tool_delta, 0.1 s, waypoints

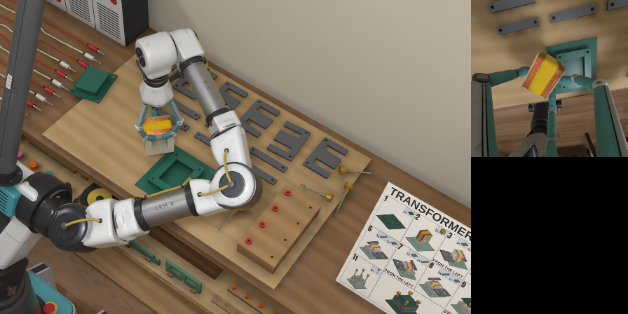R -114 1409 1112, -1 100 0, 24 0 -97, 47, tips 0 -49 199, 14 15 196, -14 15 196. Base. Camera 2343, 5 80 59, 100 -6 0

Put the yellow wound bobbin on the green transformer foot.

R533562496500500440485t500542491i503470494m497471495 B500500500
